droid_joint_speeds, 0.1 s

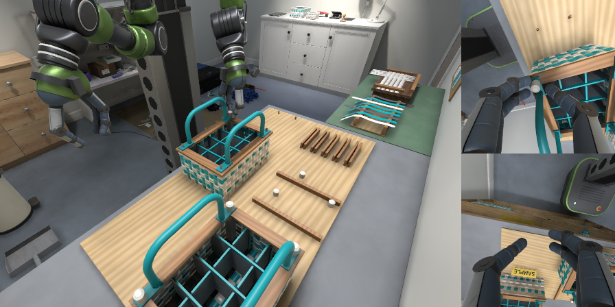R joints 55 -15 131 -12 -78 -163, 252 -503 999, 0 0 -100, -29 96 0, 34, tips 0 -26 146, 12 25 147, -12 25 147. L joints -53 2 103 -14 -68 -147, 363 -146 936, -7 -11 -99, 91 -41 -2, 22, tips 0 20 146, 12 -19 147, -12 -19 147. Torso joints 736. Base. Camera 758 -616 1273, -50 59 -64, 77 63 -3

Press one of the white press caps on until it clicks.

[0.00, 0.00, 0.00, 0.00, 0.00, 0.00, 0.73, 0.000, 0.000, 0.000, 0.000, 0.000, 0.000, 0.000, 0.000, 0.000, 0.00, 0.00, 0.08, 0.01, -0.08, -0.02, 0.82, 0.000, 0.000, 0.000, 0.000, 0.000, 0.000, 0.000, 0.000, 0.000, 0.000, 0.000, 0.000, 0.00]
